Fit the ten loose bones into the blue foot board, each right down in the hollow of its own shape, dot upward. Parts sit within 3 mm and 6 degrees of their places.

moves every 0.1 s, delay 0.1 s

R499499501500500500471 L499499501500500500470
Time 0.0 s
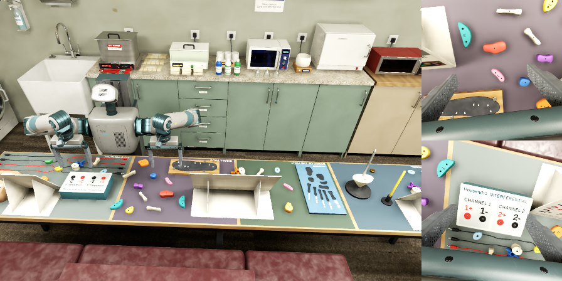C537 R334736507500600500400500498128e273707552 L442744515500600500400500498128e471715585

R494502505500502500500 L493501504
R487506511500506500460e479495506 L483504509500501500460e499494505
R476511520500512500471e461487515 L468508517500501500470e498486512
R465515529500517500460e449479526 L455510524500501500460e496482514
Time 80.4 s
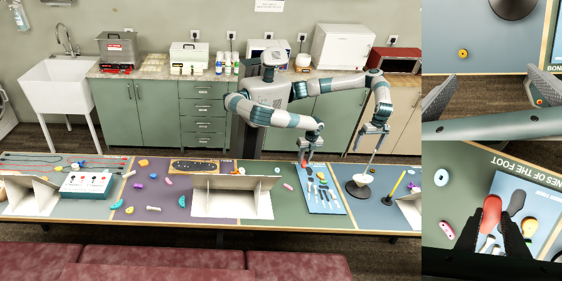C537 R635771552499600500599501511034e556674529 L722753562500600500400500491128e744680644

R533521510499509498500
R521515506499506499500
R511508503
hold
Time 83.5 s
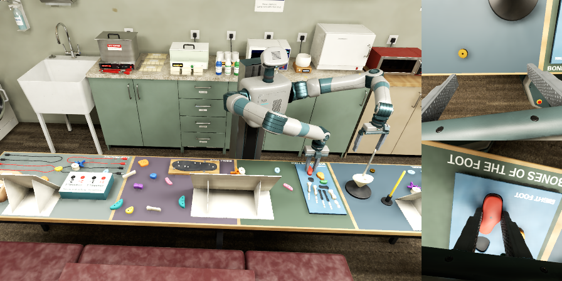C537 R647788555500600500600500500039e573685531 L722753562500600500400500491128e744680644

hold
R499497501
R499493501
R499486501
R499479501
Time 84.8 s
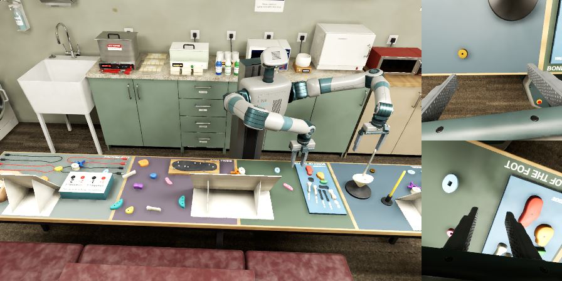C537 R618775551501600500599499516050e543674526 L722753562500600500400500491128e744680644

R431495494500489501500e433499498
R431495494500489501500e431500502
R431496495501490501500e430501506
R431497495500490501500
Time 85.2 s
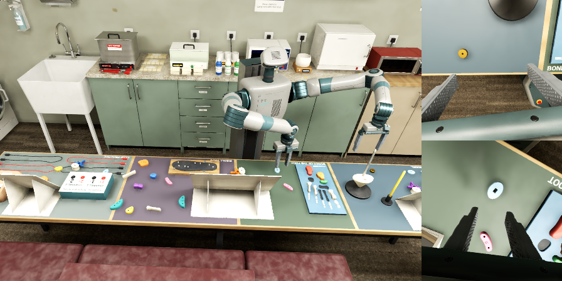C537 R595774549501600500596499529050e519674526 L722754562500600500400500491128e744680644

R431497495500490501500
R431497496500489501500
R431497496500489501500e423512524
R431498496500490501500e424513530
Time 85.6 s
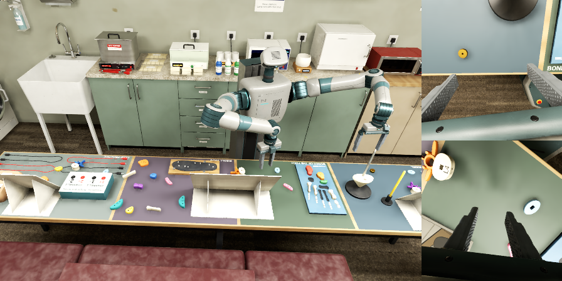C537 R574773547501600500592499539050e499676530 L722753562500600500400500491128e744680644

R431499496500490501500e424518535
R431499496500490501500e425521541
R431499497500490501500e426525547
R431499497500490501500
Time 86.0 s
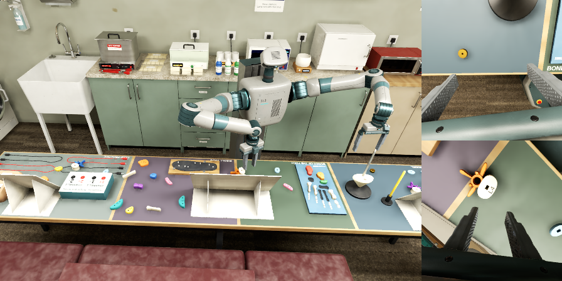C537 R547773545501600500586499552050e465684546 L722753562500600500400500491128e744680644

R431499498500489501500e433544556
R431500498500489501500e441546559
R431500498500490501500
R431500498500490501500
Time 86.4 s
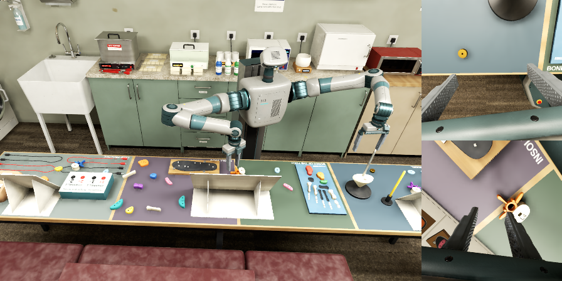C537 R527773544501600500579499561050e446696562 L722753562500600500400500491128e744680644

R431500499500490501500
R431501499500490501500
R431501500500490502500
R430501500500490502500e483541556
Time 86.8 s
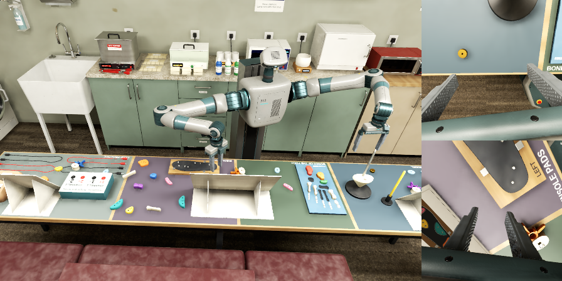C537 R500773543502600500570499571050e430716590 L722753562500600500400500491128e744680644

R431502500500489502500e488535551
R431502500500489501500e492526547
R431503501500490501500e493512545
R430502502500490501500e494498542
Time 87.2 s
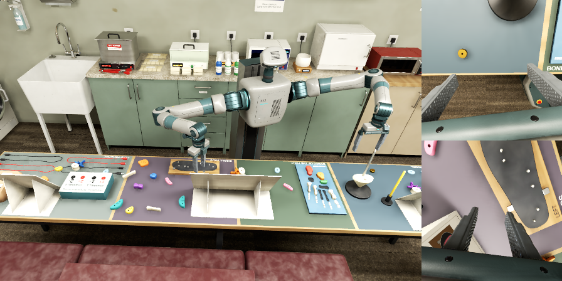C537 R477774543502600500560499580050e426727608 L722753562500600500400500491128e744680644

R430503502499490502500e494489541
R430502502499490502500e496487534
R430503503499490502500e497487531
R430503502500490501500
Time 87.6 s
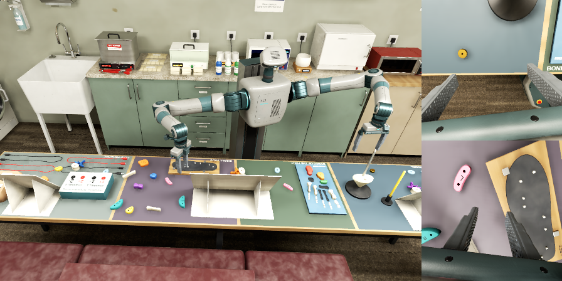C537 R453776543501600500550499587050e424724622 L722753562500600500400500491128e744680644

R431504503500489501500
R431505502500489501500
R435506502499490502500e500498508
R442506502499492502500e500500503
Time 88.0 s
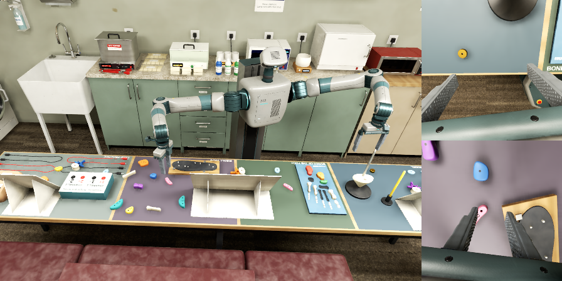C537 R430778544501600501538499592050e424722628 L722753562500600500400500491128e744680644

R455505501499494501500e500501499
R469503500499495501500e500501497
R481501499
R491500499
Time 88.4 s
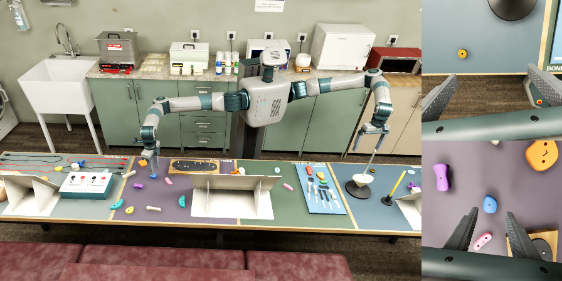C537 R417780544501600500532500595050e424722628 L722753562500600500400500491128e744680644

R497499500500500501500
hold
hold
hold
hold
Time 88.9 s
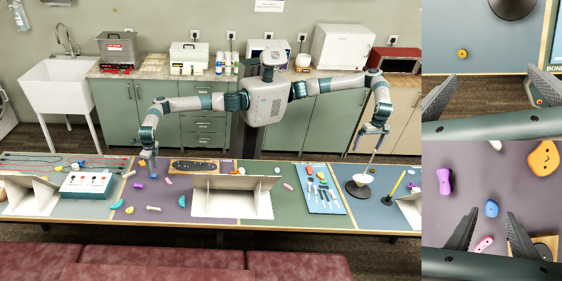C537 R416780544500600500532500595050e424722628 L722753562500600500400500491128e744680644

R502499501
hold
hold
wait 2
R501507501
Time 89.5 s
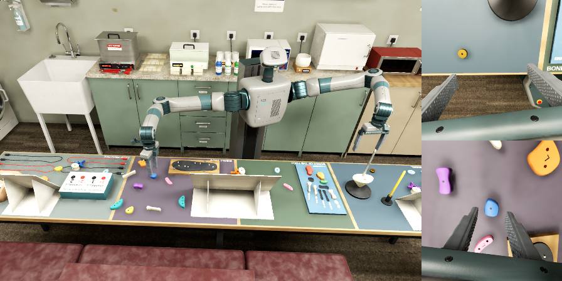C537 R416780544500600500532500595050e424722628 L722753562500600500400500491128e744680644

R501515501
R501521501
R500522500
R500517500
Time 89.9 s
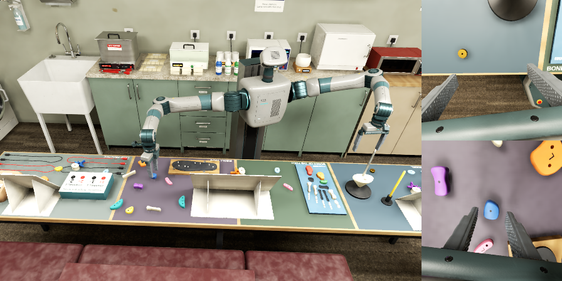C537 R417786544500600500532500595050e424722628 L722753562500600500400500491128e744680644

R500511501
hold
hold
R501499501
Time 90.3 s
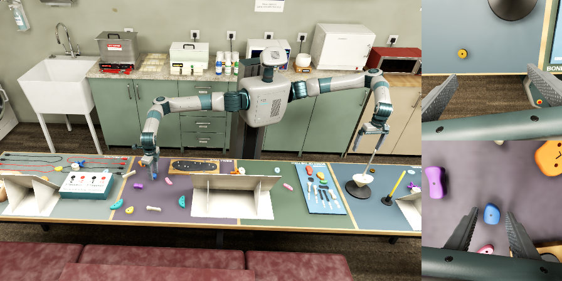C537 R416789544500600500532500595050e424722628 L722753562500600500400500491128e744680644

R501499501500500500460
R501499501500500500460
R500499501500500500463
hold
R500498501
R500492501e500502498
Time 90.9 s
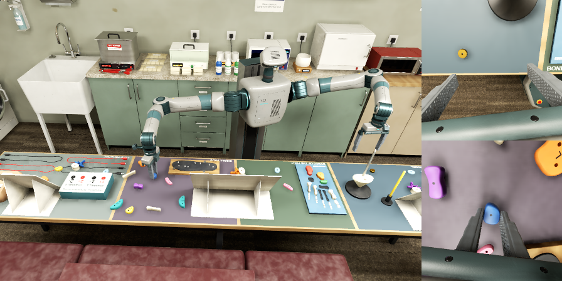C537 R417790544500600500532500595030e424722628 L722753562500600500400500491128e744680644

R501485501e500501498
R501477501e500501498
R501472501
R500474501
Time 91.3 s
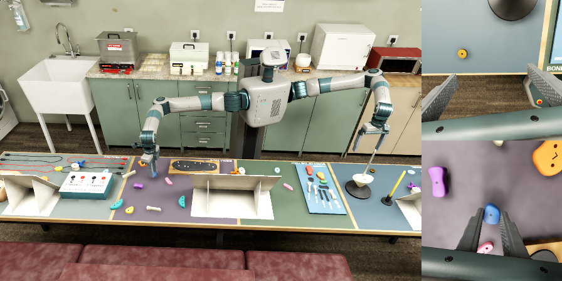C537 R417784544500600500532500595030e424722628 L722753562500600500400500491128e744680644

R500480501
R500489501
hold
hold
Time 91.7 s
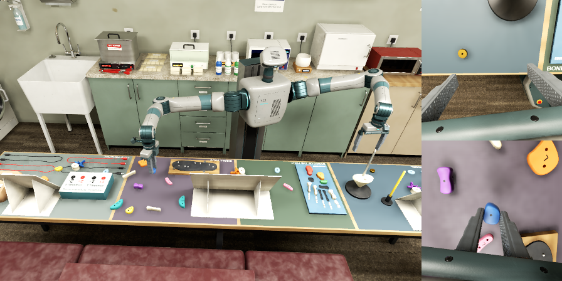C537 R417778544500600500532500595030e424721628 L722753562500600500400500491128e744680644

hold
R512498500500498500500
R525498500500495500500
R542497499500491500500e500502499
R554496499500488500500e500503496
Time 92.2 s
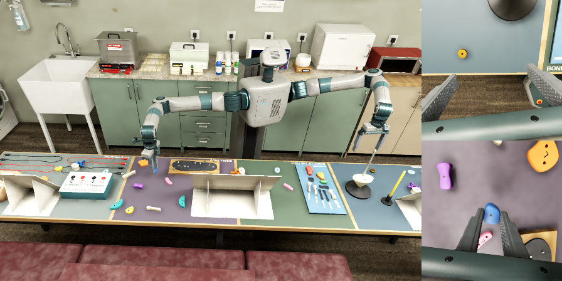C537 R421778543500600500529500596030e424721628 L721753562500600500400500491128e744680644

R563495499500486500500e500503492
R567494499500485499500
R569493499500485499500
R569493499500485499500e500495477
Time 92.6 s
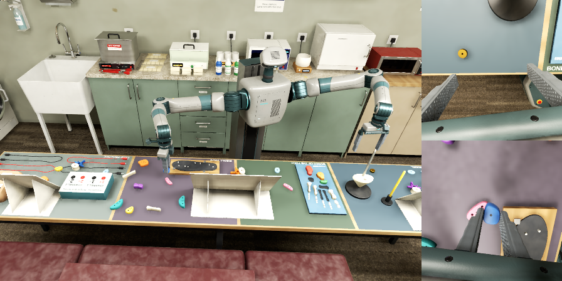C537 R440777543499600500515500599030e424722625 L722753562500600500400500491128e744680644

R569493499500485499500e501495471
R568493499500485499500e502494466
R568493499501485499500e503491460
R568494499501485499500e505489455
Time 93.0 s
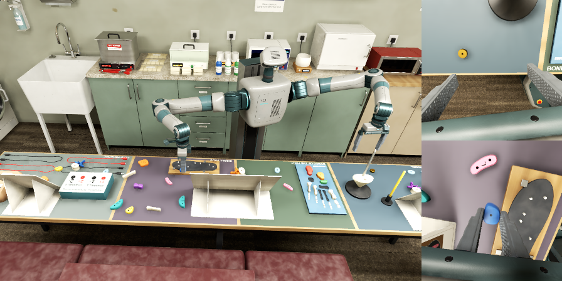C537 R463775542499600499497501600030e424720617 L722753562500600500400500491128e744680644

R569494499501485499500e508488449
R569495499500485499500
R569495499500485499500
R569495499500484499500
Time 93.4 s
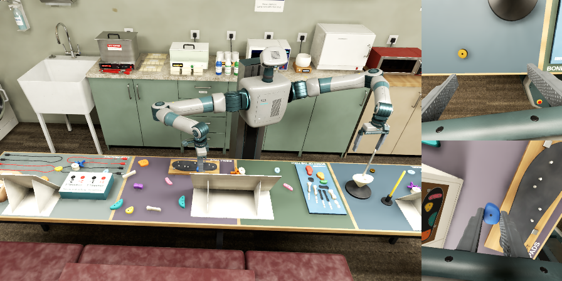C537 R490773542499600500477500597030e428714595 L722753562500600500400500491128e744680644

R569495498500484499500
R569496498500485498500
R569496499500485498500
R569497499500485499500e541481432
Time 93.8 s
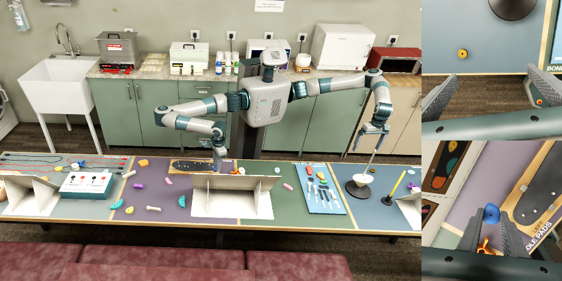C537 R513772541499600500459500591030e438708573 L722753562500600500400500491128e744680644

R569497499500485499500e549480432
R568498498500485500500
R568498498500485499500
R568499499500485499500
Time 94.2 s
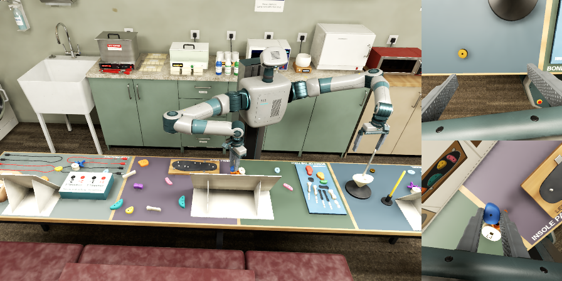C537 R534771541499600500445500584030e451703555 L722753562500600500400500491128e744680644

R568500499500485499500e564489448
R568500499500485499500e567489453
R568500498500485499500
R568501498500485499500
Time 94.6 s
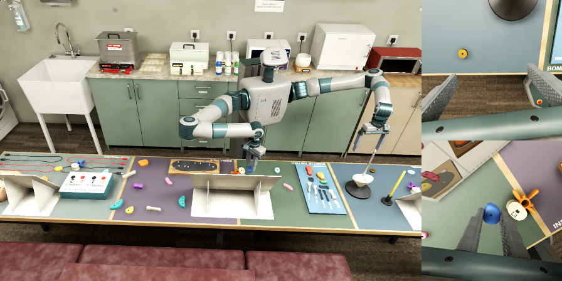C537 R561771540499600500430500571030e479698533 L722753562500600500400500491128e744680644

R567502498500485499500
R567503499500485499500e572498474
R567503499500485499500
R567503499499485499500
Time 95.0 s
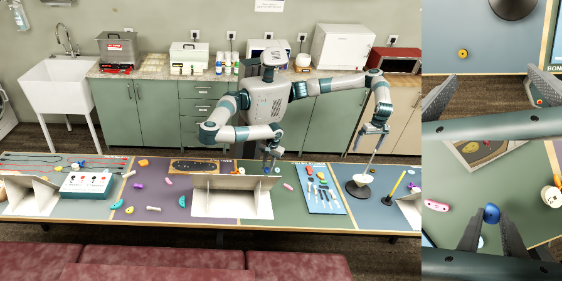C537 R584772539499600501418499557030e505697523 L722753562500600500400500491128e744680644

R567503498499485499500
R567504498499485499500
R567505498500485499500
R566506498500485499500e566505499
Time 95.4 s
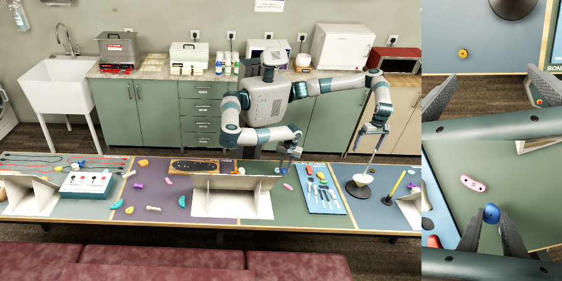C537 R608774539499600500409499541030e529699519 L722754562500600500400500491128e744680644

R566506498499485499500
R564507498499485499500
R558507498499487499500
R549507498499489499500
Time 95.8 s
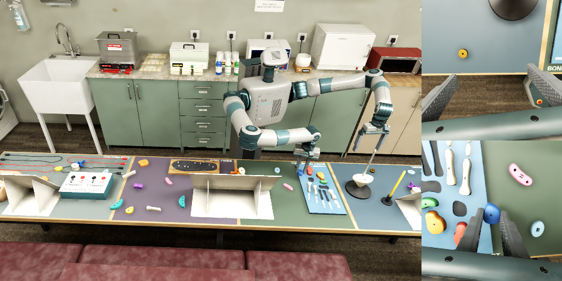C537 R629776539499600500404499526030e546700521 L722754562500600500400500491128e744680644

R535505498499492499500
R522503499499494499500
R511501499
hold
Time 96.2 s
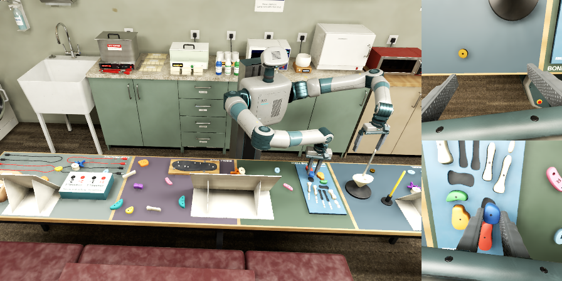C537 R644779538499600500401499515030e561703523 L722754562500600500400500491128e744680644

hold
hold
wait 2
R497499500
hold
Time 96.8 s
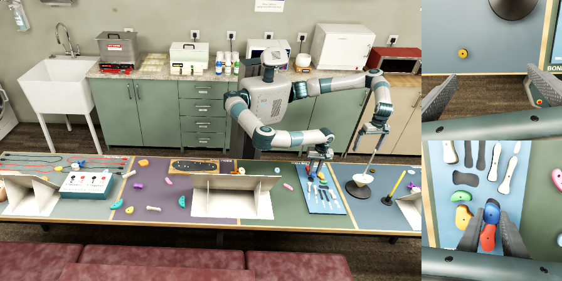C537 R644779538500600500401500514030e561703523 L722753562500600500400500491128e744680644

R497500500
hold
hold
hold
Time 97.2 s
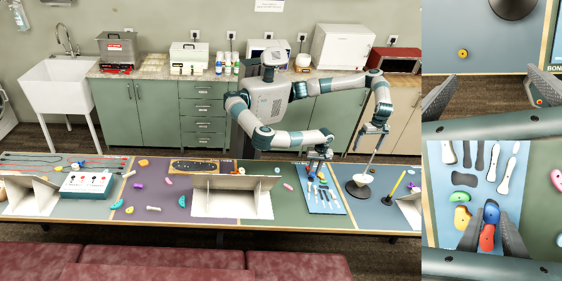C537 R644779538500600500401500514030e560703523 L722753562500600500400500491128e744680644

R499506502
R499513503
R499518503
R499518502
R499515501
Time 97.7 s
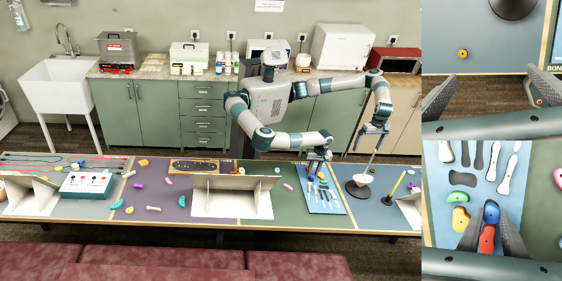C537 R644783538500600500401500514030e561705523 L722753562500600500400500491128e744680644

R499511501
R499507500
R499504500
hold
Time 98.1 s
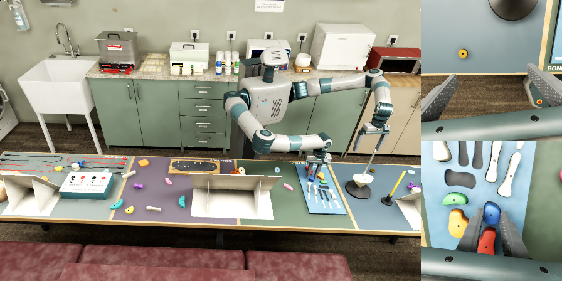C537 R644788538500600500401500514030e561708523 L722753562500600500400500491128e744680644

R499500501
hold
hold
hold
R499499500500501500515
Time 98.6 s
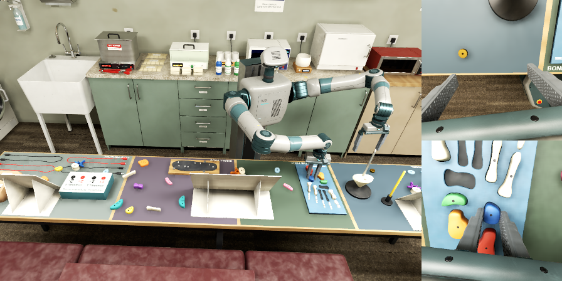C537 R644788539500600500401500514030e561709523 L722753562500600500400500491128e744680644

R499499500500501500505
hold
R499495501
R499490501
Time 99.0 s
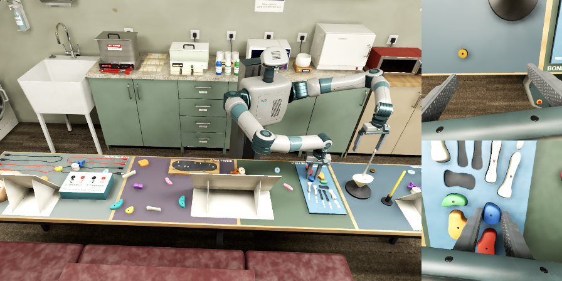C537 R644788538500600500401500515035e561708523 L722754562500600500400500491128e744680644

R499482501
R496477501
R482476501500501500500
R466479502500503499497
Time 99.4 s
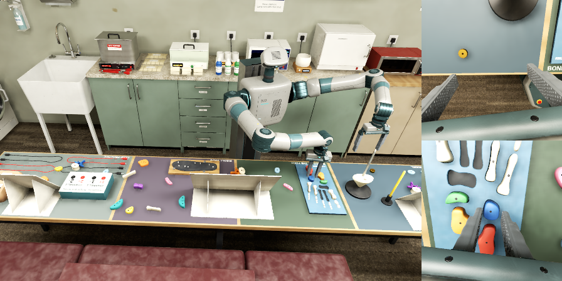C537 R643782539500600500401500515035e561706523 L722754562500600500400500491128e744680644

R448483503501504500507
R437487503501505500505e443488492
R430490504501506501500
R429492504501506501500
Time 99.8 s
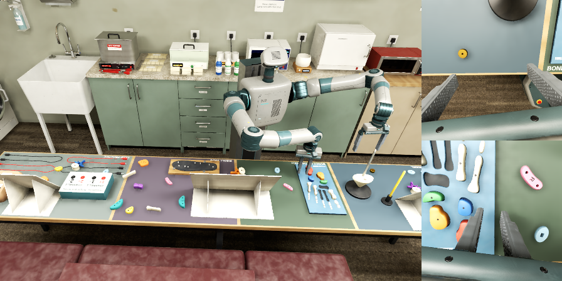C537 R623776539501600499402501521032e540700520 L722753562500600500400500491128e744680644

R428493505501506501500
R428495504501506501500
R428496504500506501500
R428496504500506501500e430500512
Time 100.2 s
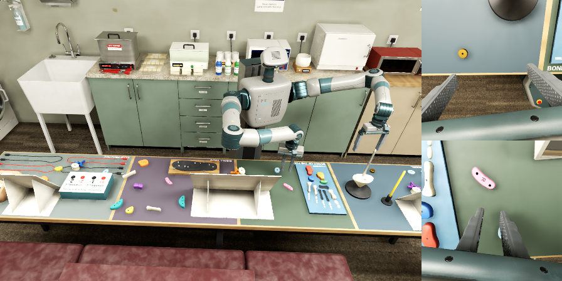C537 R599774540501600500404501528030e516699520 L722753562500600500400500491128e744680644

R428496504500506501500e429499517
R428496504501506501500e427500522
R428497504501506501500e427503527
R428498504501506501500e426503533
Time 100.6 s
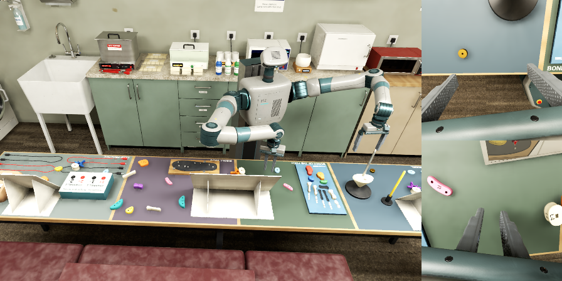C537 R574773541501600500406501534030e490699527 L722753562500600500400500491128e744680644

R428498504500506501500
R429498505500506500500
R429498505500506501500
R429499504501506501500
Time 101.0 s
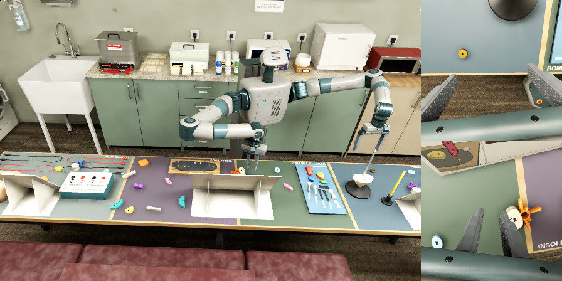C537 R550773542501600500409501541030e464702542 L722753562500600500400500491128e744680644

R429499504501506501500
R429499504500506501500
R429499505500506501500
R429499504500506501500
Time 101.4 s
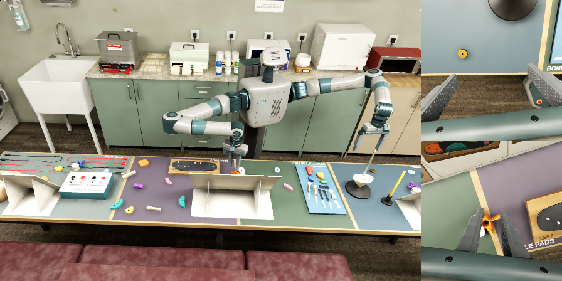C537 R528773542501600500412501547030e447706558 L722753562500600500400500491128e744680644

R430499504500506501500
R429500504500506501500
R430500504500506501500
R429500504500506501500e480515565
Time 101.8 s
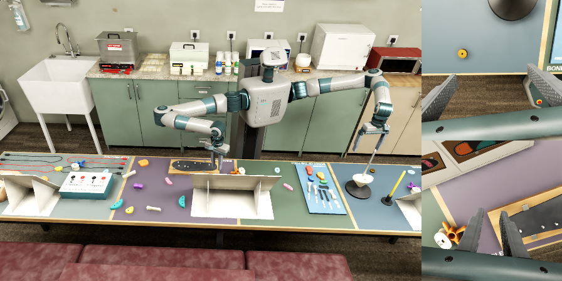C537 R501773543501600500416501554030e430713590 L722753562500600500400500491128e744680644

R430500504500506501500e484515560
R430501504500506501500e488515556
R430502504500506501500e492515551
R429501504500506501500
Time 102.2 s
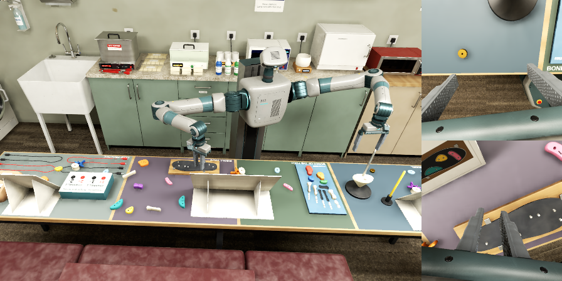C537 R480773544501600501419501559030e425717606 L722753562500600500400500491128e744680644

R430501503499506501500
R430502504500507501500
R430502503499507502500e500506526
R429502503500506502500e500500522
